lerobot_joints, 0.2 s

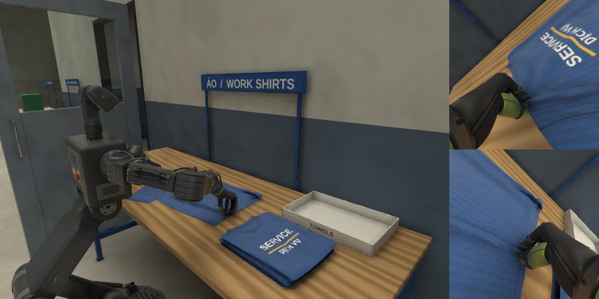R joints 90 75 -110 120 46 -49 59, 449 -308 17, 1 -1 -100, 100 8 1, 4, tips 14 33 125, 22 50 126, 4 52 126, -13 52 122, -28 52 110. L joints 63 79 -84 133 36 -64 73, 398 294 16, 1 0 -100, -100 -9 -1, 4, tips 15 -33 125, 21 -51 126, 4 -53 126, -13 -52 122, -28 -57 110. Torso joints 350. Base. Camera -262 -1179 619, 61 75 -26, 77 -64 -3
{"right_j1.pos": 89.9, "right_j2.pos": 75.1, "right_j3.pos": -109.9, "right_j4.pos": 120.4, "right_j5.pos": 46.2, "right_j6.pos": -48.6, "right_j7.pos": 59.0, "right_grip.pos": 4, "right_thumb_x.pos": 14.5, "right_thumb_y.pos": 32.5, "right_thumb_z.pos": 125.2, "right_index_x.pos": 21.7, "right_index_y.pos": 50.0, "right_index_z.pos": 125.5, "right_middle_x.pos": 3.7, "right_middle_y.pos": 52.3, "right_middle_z.pos": 125.6, "right_ring_x.pos": -12.5, "right_ring_y.pos": 51.7, "right_ring_z.pos": 122.0, "right_little_x.pos": -27.9, "right_little_y.pos": 52.4, "right_little_z.pos": 109.6, "left_j1.pos": 63.0, "left_j2.pos": 78.6, "left_j3.pos": -83.8, "left_j4.pos": 133.0, "left_j5.pos": 35.8, "left_j6.pos": -63.5, "left_j7.pos": 73.3, "left_grip.pos": 4, "left_thumb_x.pos": 15.0, "left_thumb_y.pos": -33.1, "left_thumb_z.pos": 125.4, "left_index_x.pos": 21.2, "left_index_y.pos": -51.0, "left_index_z.pos": 125.9, "left_middle_x.pos": 3.9, "left_middle_y.pos": -53.0, "left_middle_z.pos": 125.5, "left_ring_x.pos": -12.5, "left_ring_y.pos": -52.3, "left_ring_z.pos": 121.8, "left_little_x.pos": -27.9, "left_little_y.pos": -57.3, "left_little_z.pos": 109.7, "t1.pos": 350.1, "forward.pos": 0.0, "left.pos": 0.0, "turn_left.pos": 0.0}

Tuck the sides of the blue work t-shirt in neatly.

{"right_j1.pos": 89.6, "right_j2.pos": 74.7, "right_j3.pos": -110.0, "right_j4.pos": 119.9, "right_j5.pos": 46.1, "right_j6.pos": -48.3, "right_j7.pos": 59.1, "right_grip.pos": 0, "right_thumb_x.pos": 15.5, "right_thumb_y.pos": 35.5, "right_thumb_z.pos": 124.2, "right_index_x.pos": 21.4, "right_index_y.pos": 47.0, "right_index_z.pos": 125.1, "right_middle_x.pos": 3.7, "right_middle_y.pos": 46.3, "right_middle_z.pos": 125.6, "right_ring_x.pos": -12.6, "right_ring_y.pos": 46.7, "right_ring_z.pos": 122.0, "right_little_x.pos": -27.9, "right_little_y.pos": 49.1, "right_little_z.pos": 109.5, "left_j1.pos": 63.0, "left_j2.pos": 78.2, "left_j3.pos": -83.9, "left_j4.pos": 132.4, "left_j5.pos": 35.8, "left_j6.pos": -63.4, "left_j7.pos": 73.2, "left_grip.pos": 0, "left_thumb_x.pos": 15.0, "left_thumb_y.pos": -37.1, "left_thumb_z.pos": 124.4, "left_index_x.pos": 21.1, "left_index_y.pos": -47.0, "left_index_z.pos": 124.8, "left_middle_x.pos": 3.9, "left_middle_y.pos": -48.0, "left_middle_z.pos": 125.5, "left_ring_x.pos": -12.6, "left_ring_y.pos": -47.3, "left_ring_z.pos": 121.8, "left_little_x.pos": -27.9, "left_little_y.pos": -51.4, "left_little_z.pos": 109.7, "t1.pos": 349.9, "forward.pos": 0.0, "left.pos": 0.0, "turn_left.pos": 0.0}
